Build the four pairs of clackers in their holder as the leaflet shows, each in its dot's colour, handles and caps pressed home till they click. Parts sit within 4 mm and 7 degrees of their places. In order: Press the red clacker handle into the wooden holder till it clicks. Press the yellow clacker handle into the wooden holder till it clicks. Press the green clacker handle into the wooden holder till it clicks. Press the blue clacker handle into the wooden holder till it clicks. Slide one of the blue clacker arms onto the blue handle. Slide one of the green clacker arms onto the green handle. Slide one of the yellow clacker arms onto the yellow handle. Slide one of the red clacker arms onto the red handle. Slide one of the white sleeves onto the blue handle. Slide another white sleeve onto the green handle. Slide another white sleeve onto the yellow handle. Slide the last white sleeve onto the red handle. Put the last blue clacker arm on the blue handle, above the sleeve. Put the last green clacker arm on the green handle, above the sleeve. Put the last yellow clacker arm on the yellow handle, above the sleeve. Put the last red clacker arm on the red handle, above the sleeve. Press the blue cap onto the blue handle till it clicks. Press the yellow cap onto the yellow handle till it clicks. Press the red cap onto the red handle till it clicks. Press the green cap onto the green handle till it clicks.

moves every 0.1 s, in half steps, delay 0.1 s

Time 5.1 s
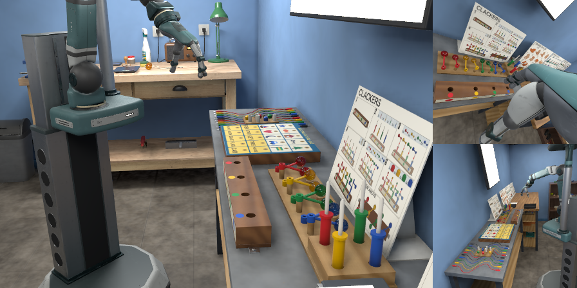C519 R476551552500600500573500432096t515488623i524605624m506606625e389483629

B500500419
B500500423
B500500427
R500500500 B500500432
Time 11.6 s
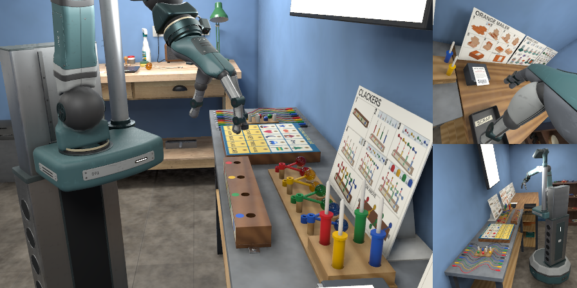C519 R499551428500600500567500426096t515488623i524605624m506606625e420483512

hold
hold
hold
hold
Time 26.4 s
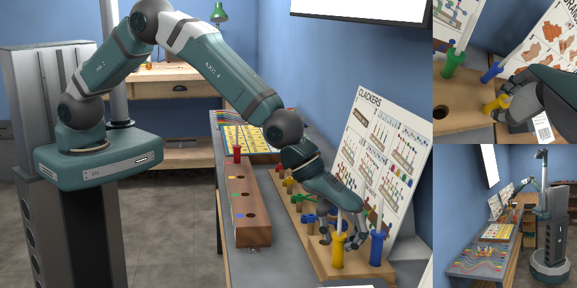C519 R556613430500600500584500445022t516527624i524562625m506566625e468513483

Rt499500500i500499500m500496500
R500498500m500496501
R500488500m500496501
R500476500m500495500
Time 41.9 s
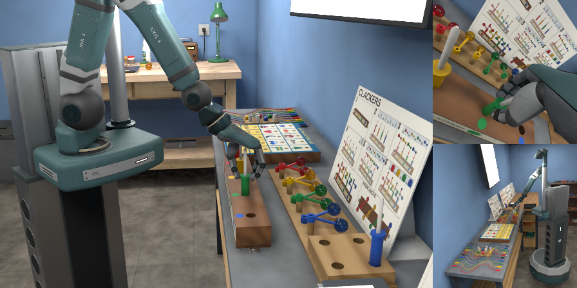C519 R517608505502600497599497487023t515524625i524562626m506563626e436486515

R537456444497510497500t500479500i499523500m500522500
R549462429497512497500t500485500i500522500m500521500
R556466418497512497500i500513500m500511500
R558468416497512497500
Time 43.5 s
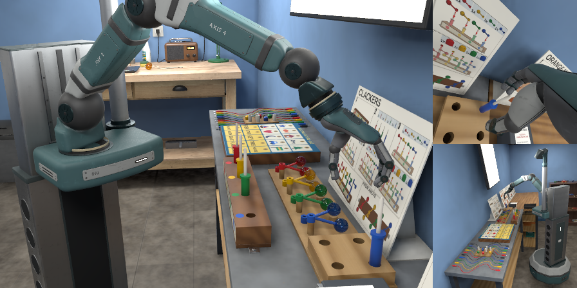C519 R568586441501600497590498456064t515507624i524586625m506586625e464505492

R536502449504510501500
R522502467502506499500
R508500485
R503500495
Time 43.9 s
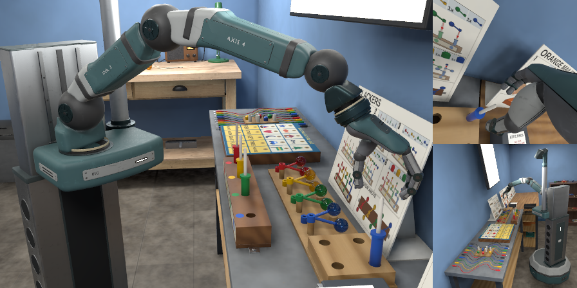C519 R575586431499600500587501451064t515507624i524586625m506586625e473517485

hold
hold
R498510499t500506500i500495500m500495500
R498522499
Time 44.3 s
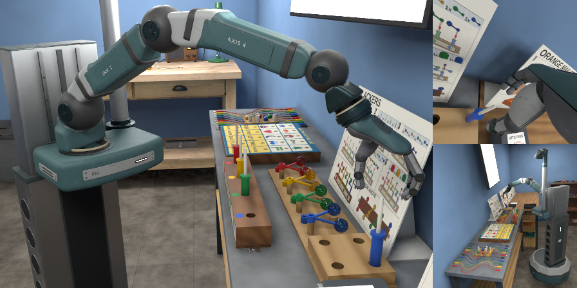C519 R575586431500600500587500451064t515507624i524586625m506586625e473517485

R499540498500502500500t500506500i500495500m500495500
R500554500t500505500i500495500m500495500
R498566501t500504500i500495500m500495500
R498572501500500500500t500504500i500495500m500495500
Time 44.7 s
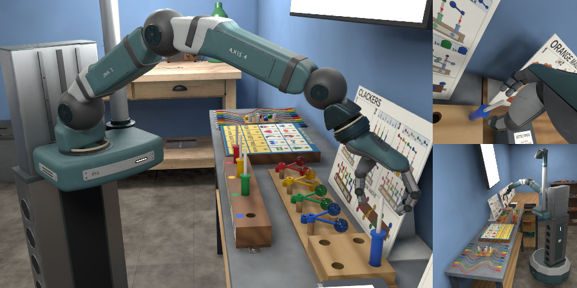C519 R575596431500600500587500450051t515514624i524580625m506579625e474519484

R500570500t500504500i500495500m500495500
R500562500t500504500i500495500m500495500
R500544500t500504500i500495500m500495500
R500528500t500504500i500495500m500495500
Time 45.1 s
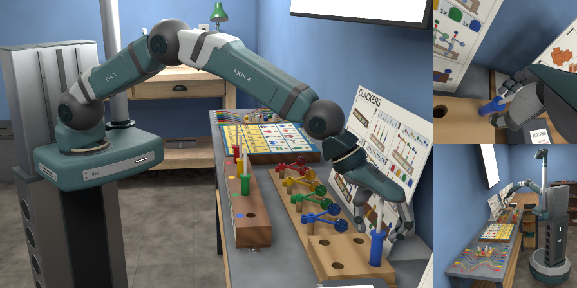C519 R575610431500600500587500450040t515518624i524573625m506573625e477524483

R500514500t500504500i500495500m500495500
Rt500504500i500495500m500495500
Rt500504500i500495500m500495500
Rt500504500i500495500m500495500
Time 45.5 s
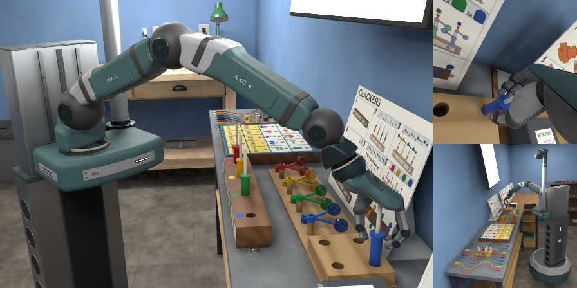C519 R575613431500600500587500450029t515523624i524567625m506567625e478526482

Rt500504500i500495500m500495500
Rt500504500i500495500m500495500
Rt500504500i500495500m500495500
Rt500504500i500495500m500495500
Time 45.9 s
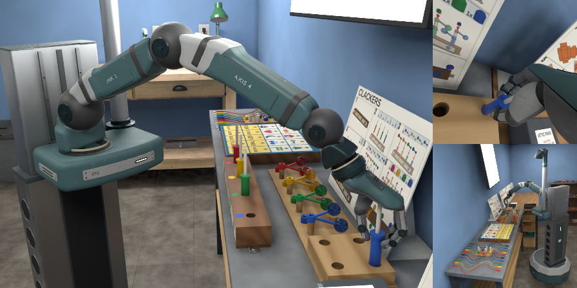C519 R575613431500600500587500450019t515527624i524561626m506561625e478526482

Rt499500500i500494500m500498500
R500498500t500506499i499497499m500498499
R500488500t501513496i499495497m500496497
R500472500t502520494i498494497m500493496
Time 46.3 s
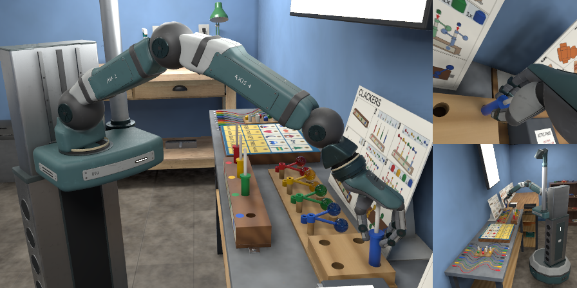C519 R575612431500600500587500450017t515527625i524559626m506559625e478526482

R498456501t502517495
R496448501t502516495i498491497m499492497
R491452506
R479456516
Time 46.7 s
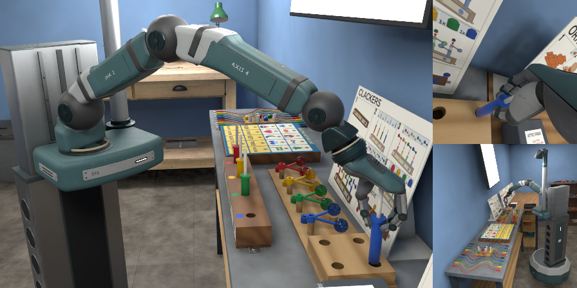C519 R575603431500600500587500450014t515530624i524559625m506559625e476522483

R458456534500498500500
R435454551498496499500
R422460563
R415468567500498500500
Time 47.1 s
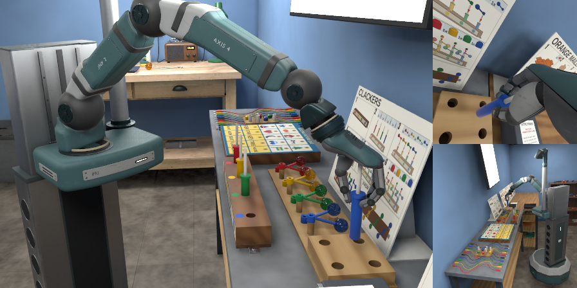C519 R564594439501600499588498452014t515530624i524559625m506559625e468509489

R413476569502498501500
R411482570502498501500
R410492572502498501500
R412502572502498501500
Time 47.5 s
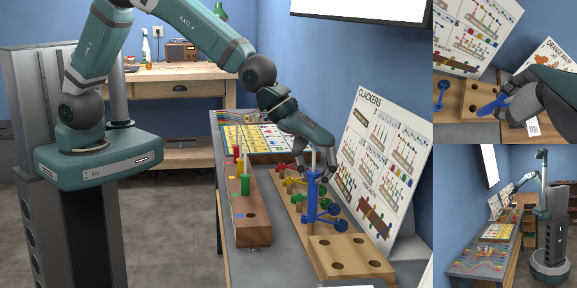C519 R546589454502600499588498453014t516530624i524559625m506559625e452494499

R411512570503496503500
R413522569503496503500
R422530565501494504500
R432536556501494504500
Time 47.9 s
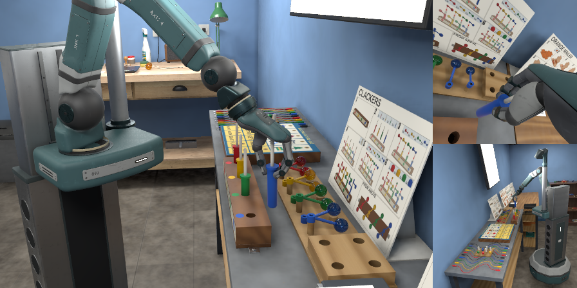C519 R527592468502600500589498455014t516530624i524559625m506559625e437487507

R453530540501494504500
R472520526501496502500
R487510514
hold
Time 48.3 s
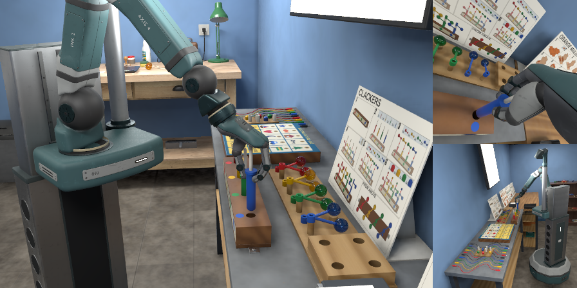C519 R518598476500600500591500459014t516530624i524559625m506559625e432485511

R500500500
hold
R500502500t500516496
R500506500498496501500
R502510499496494499500
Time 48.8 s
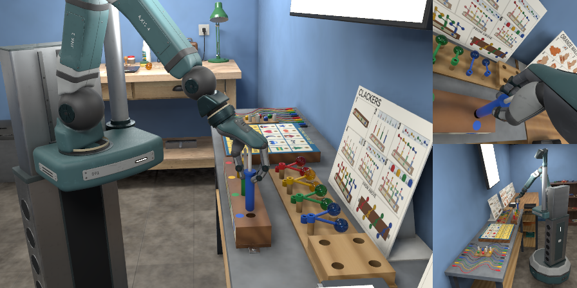C519 R518598476500600500591500459014t515530624i524559625m506559625e432485511

R502512501494492500500
R502512501496492499500
R502514499498496499500
R500518500
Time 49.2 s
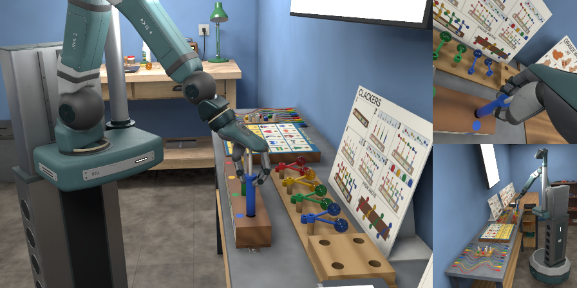C519 R518601476501600496593498464014t515530624i524559625m506559625e434485510

R500530500
R500542500500500500500
R499546498
R499542498
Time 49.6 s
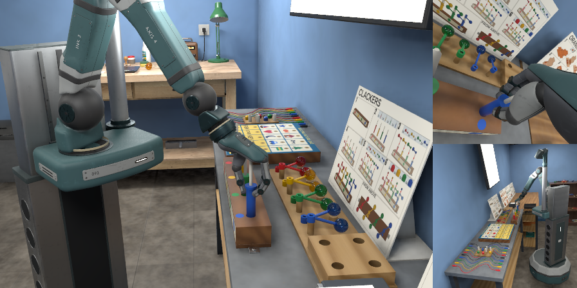C519 R518608476501600496593498464014t515530624i524559625m506559625e439487508

R498530501
R498520501
R498518501
R499522498
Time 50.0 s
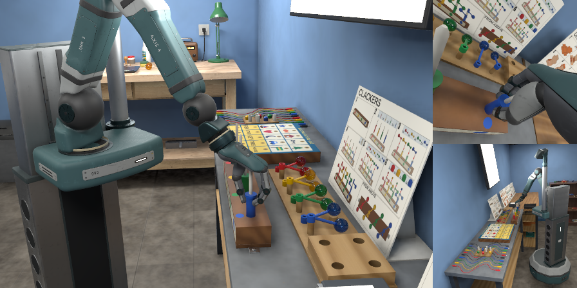C519 R518613476501600496593497464014t514530624i524559625m506558625e443489506

R499522498
hold
hold
R498506499t501509498i499496499m500496499
R498492499t501500500i500501500m500499500
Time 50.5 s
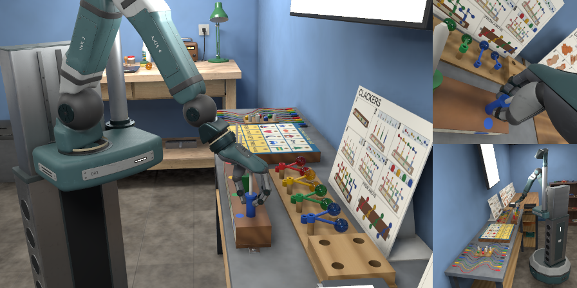C519 R519613476501600496593497463014t514530624i523558625m506558624e444489505

R498474499t500498500i500502500m500502500
R502456501t500496500i500504500m500504499
R521450509504498505500t500491500i500512500m500512499
R545456519511500511500t501479499i501525499m500521498
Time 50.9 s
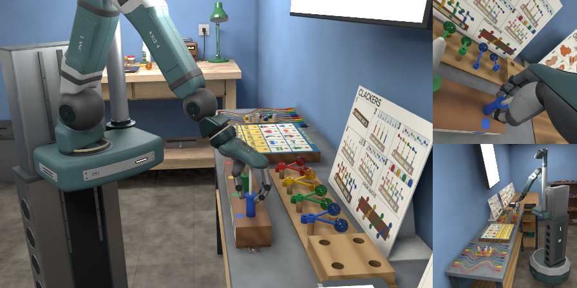C519 R519609477501600496593498464023t514525625i524562626m506563626e440488507

R575478525518502520500t501481499i500523500m501523500
R599494527522506527500t501488500
R612506523523510531500t500497500
R617516518524516533500i500501500m500501500
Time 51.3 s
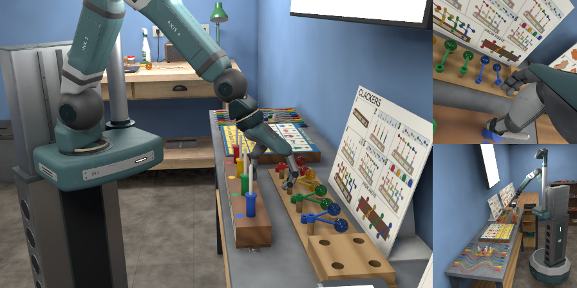C519 R533603481487599508592515463064t515506624i524586625m506585625e448490507

R617524512520520534500t500501500
R614528508518522535500
R601526506515520531500
R587524507511518526500
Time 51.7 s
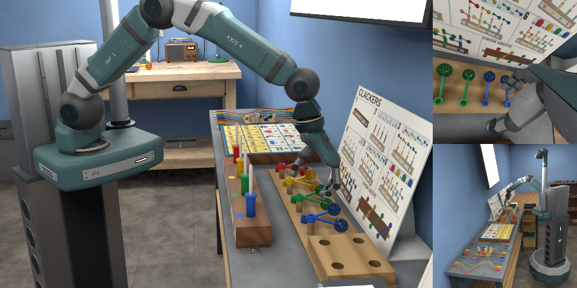C519 R556607485464590527578544456065t515507624i524587625m506586625e473510502

R568520506508516521500
R547516504504512515500
R525508501502508508500
hold
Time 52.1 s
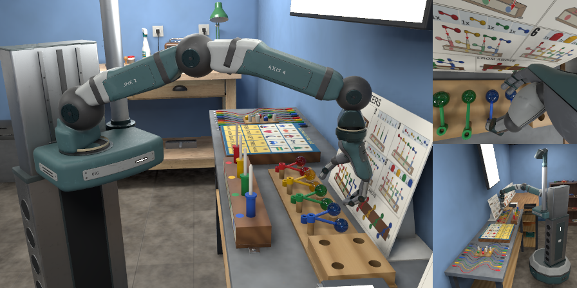C519 R571612486453580537563560451065t515507624i524587625m506586625e490536500

R502498501
hold
Rt500501500i500499500m500499500
R499504498t500505500i500495500m500495500
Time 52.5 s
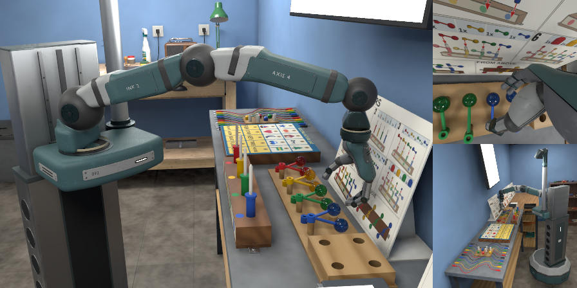C519 R572612487453580538562560450065t515507624i524587625m506586625e491539500

R499512498
R500526500i500495500m500495500
R502538499t500504500i500495500m500495500
R499546502t500504500i500495500
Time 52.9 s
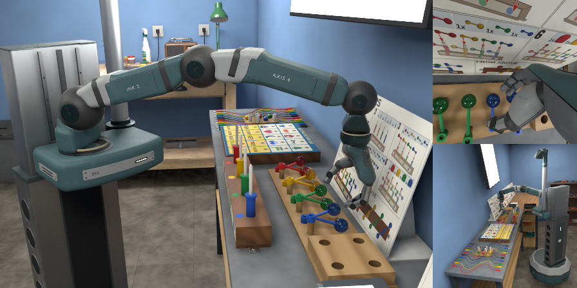C519 R572615487453580538562560450056t515511624i524582625m506582625e491540500

R497548503t500504500i500495500m500496500
R495540504t500504500i500495500m500496500
R493526504t500504500i500495500m500496500
R495514504500498500500t500504500i500495500m500496500
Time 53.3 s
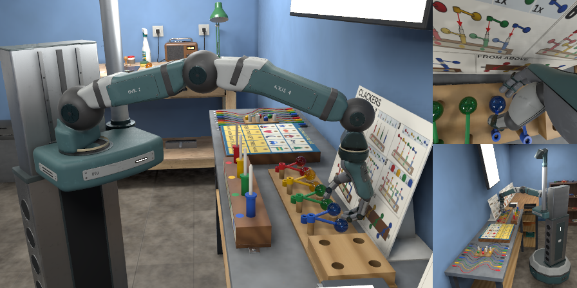C519 R571624487453580538562560450046t515516624i524576625m506577625e492543500

R497504503t500504500i500495500m500496500
Rt500504500i500495500m500496500
R500500500t500504500i500495500m500496500
Rt500505500i500495500m500496500
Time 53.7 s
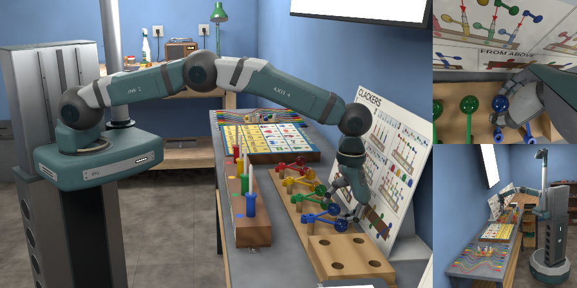C519 R571626488452580537563560451036t515520625i524570625m506572625e492542500

Rt500505500i500495500m500496501
Rt500500499i500499500m500496501
Rm500495500
Rt500504499i500497499m500499499
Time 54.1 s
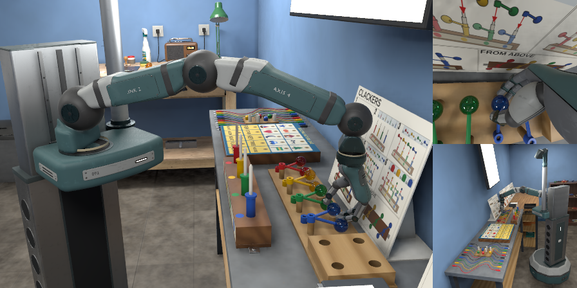C519 R571626488453580537563560451030t515522625i524567626m506568626e492543500

Rt501516497i499492498m500494497
R498492501t502525494i498487497m500490496
R500478500t502526493i498486496m500488495
R496464501500496500500
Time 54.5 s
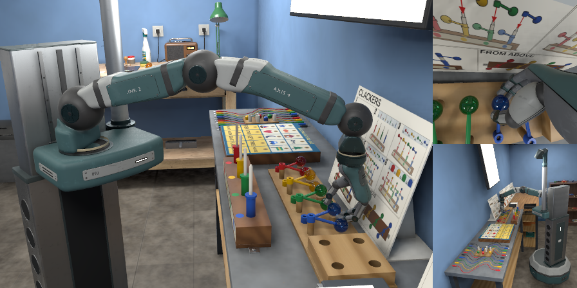C519 R571626488452580537563560451027t515525624i524566626m506567625e492542500

R492454500499490498500t503526492i498485495m499488495
R479448499499472498500
R465444499499452498500t503527491m499487495
R451444501500438500500
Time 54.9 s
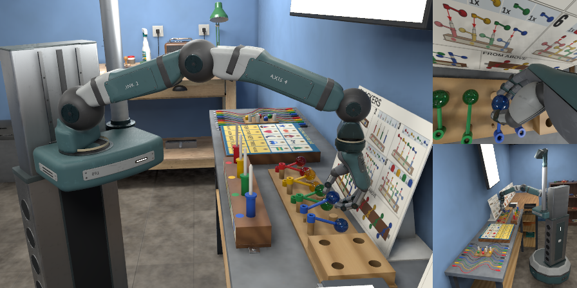C519 R569617488450580532568559457026t515525624i525565626m506566625e490535500

R442444501498430499500t504528491i497485495
R436444501498426499500
R432444500498426499500
R428446501498426501500
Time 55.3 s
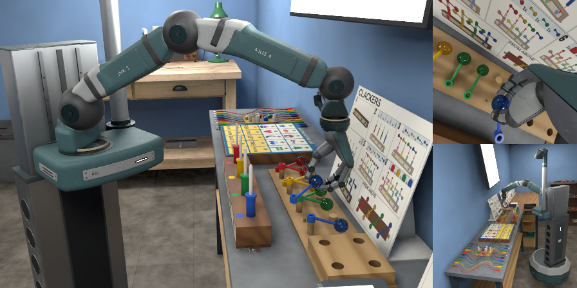C519 R556605487442582504581558494026t515525624i524565626m506566625e481518503

R426448502498426501500
R423448500498426501500
R419448501498426501500
R418452502497428503500
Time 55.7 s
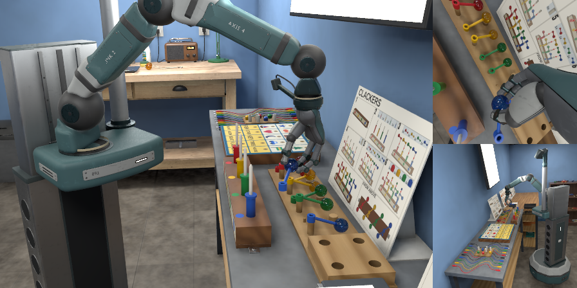C519 R541594486450582471573557536026t515525624i524565626m506566625e467503506

R416456502497428503500
R418462502497426505500
R418466502499426504500
R422472503500426506500
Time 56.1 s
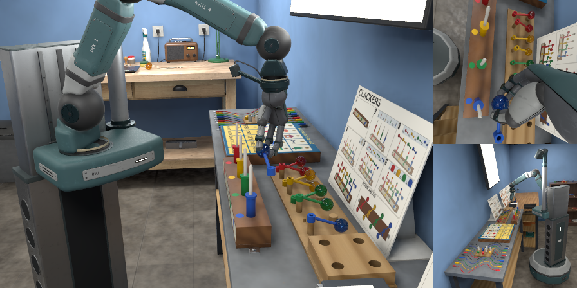C519 R524585485472581448544559568026t515525624i524565626m506566625e450491510

R426480504500428508500
R433488506502432508500
R441494506503436510500
R455498504502448508500
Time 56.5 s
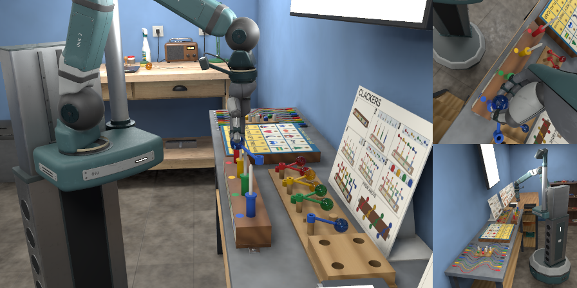C519 R509580486500580440501560580026t515525624i524565626m506566625e434485514

R473500501502466506500
R486502502501482504500
hold
hold
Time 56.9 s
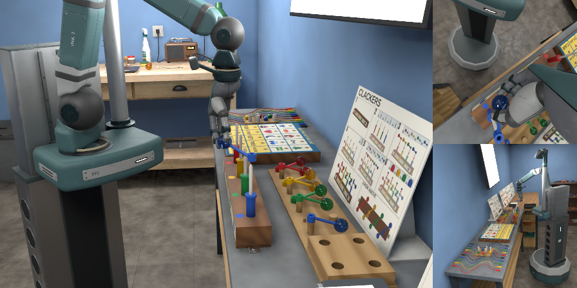C519 R503580486514581443476559577026t515525624i524565626m506566625e428484515

hold
R496500495500494500500
R494502491501486502500
R493502489501484502500
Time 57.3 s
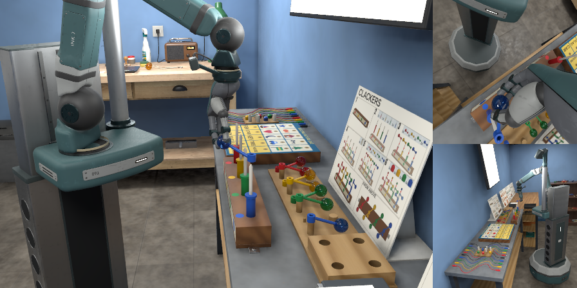C519 R503580486515581443474559577026t515525624i524565626m506566625e428483515

R493504489500484500500
R493504489500484500500
R493502489500484500500
R495502489500484500500
